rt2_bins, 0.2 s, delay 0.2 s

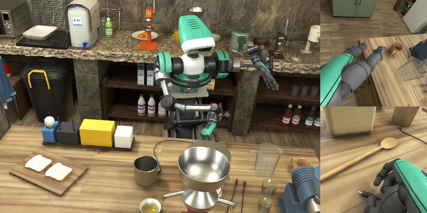R 662 -11 25, 39 21 -90, 48 -88 0, 10, tips 17 29 106, 17 65 108, 7 44 74, -10 40 66, -21 39 59. L 500 287 334, 63 -50 -59, -38 -86 34, 48, tips 69 -87 87, 34 -144 97, 5 -157 98, -23 -148 94, -49 -123 83. Base. Camera 2040 -572 1209, -83 15 -54, 16 99 3

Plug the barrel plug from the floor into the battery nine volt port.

0 128 128 121 128 128 128 227 128 128 128 128 128 128 128 128 128 128 128 128 128 128 128 128 128 128 128 128 128 128 128 128 128 128 128 128 128 128 128 128 128 128 128 128 128 128 128 128
